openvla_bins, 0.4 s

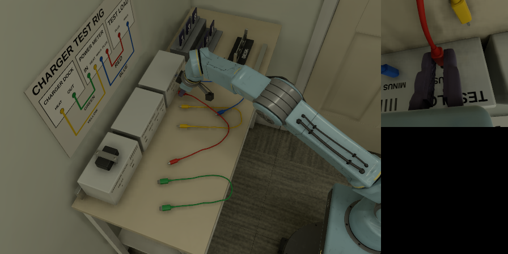R -32 -127 1205, -34 42 84, -34 78 -53, 11. Camera 967, -3 -57 -82

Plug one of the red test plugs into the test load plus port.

127 127 129 129 128 129 0
